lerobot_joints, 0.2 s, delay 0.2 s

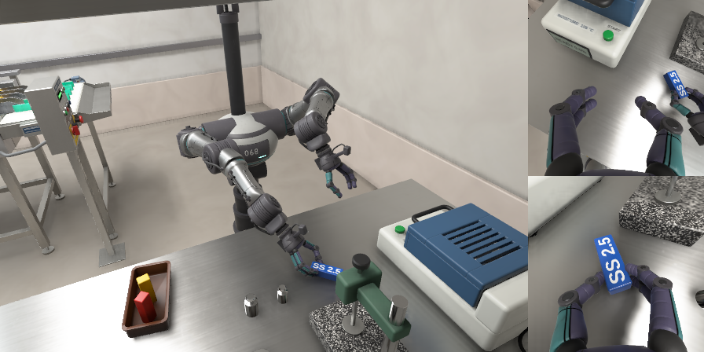R joints 108 -10 1 38 48 -23 34, 588 -36 27, 71 40 -58, 49 -87 1, 20, tips 0 -16 96, 8 15 97, -8 17 97. L joints 131 6 51 66 102 69 -17, 491 98 139, 59 24 -77, 38 -93 0, 40, tips 0 26 96, 8 -25 97, -8 -25 97. Torso joints 251. Camera 1044 -317 593, -80 30 -52, 38 92 -6
{"right_j1.pos": 107.7, "right_j2.pos": -10.4, "right_j3.pos": 0.9, "right_j4.pos": 37.8, "right_j5.pos": 48.4, "right_j6.pos": -22.9, "right_j7.pos": 34.1, "right_grip.pos": 24, "right_thumb_x.pos": 0.0, "right_thumb_y.pos": -15.8, "right_thumb_z.pos": 95.9, "right_index_x.pos": 7.6, "right_index_y.pos": 14.6, "right_index_z.pos": 96.6, "right_middle_x.pos": -7.6, "right_middle_y.pos": 16.8, "right_middle_z.pos": 96.8, "left_j1.pos": 130.8, "left_j2.pos": 6.4, "left_j3.pos": 51.2, "left_j4.pos": 65.7, "left_j5.pos": 102.1, "left_j6.pos": 68.5, "left_j7.pos": -16.7, "left_grip.pos": 48, "left_thumb_x.pos": 0.0, "left_thumb_y.pos": 26.0, "left_thumb_z.pos": 96.0, "left_index_x.pos": 7.6, "left_index_y.pos": -25.3, "left_index_z.pos": 97.2, "left_middle_x.pos": -7.6, "left_middle_y.pos": -25.3, "left_middle_z.pos": 96.7, "t1.pos": 250.9}

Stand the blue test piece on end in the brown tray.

{"right_j1.pos": 127.2, "right_j2.pos": -1.5, "right_j3.pos": 2.1, "right_j4.pos": 59.3, "right_j5.pos": 39.1, "right_j6.pos": -30.1, "right_j7.pos": 12.1, "right_grip.pos": 6, "right_thumb_x.pos": 0.0, "right_thumb_y.pos": -1.3, "right_thumb_z.pos": 90.0, "right_index_x.pos": 7.6, "right_index_y.pos": 3.6, "right_index_z.pos": 92.8, "right_middle_x.pos": -7.6, "right_middle_y.pos": 4.0, "right_middle_z.pos": 92.8, "left_j1.pos": 130.8, "left_j2.pos": 6.4, "left_j3.pos": 51.2, "left_j4.pos": 65.8, "left_j5.pos": 102.1, "left_j6.pos": 68.5, "left_j7.pos": -16.7, "left_grip.pos": 48, "left_thumb_x.pos": 0.0, "left_thumb_y.pos": 26.4, "left_thumb_z.pos": 96.0, "left_index_x.pos": 7.6, "left_index_y.pos": -25.6, "left_index_z.pos": 97.2, "left_middle_x.pos": -7.6, "left_middle_y.pos": -25.1, "left_middle_z.pos": 96.4, "t1.pos": 251.0}
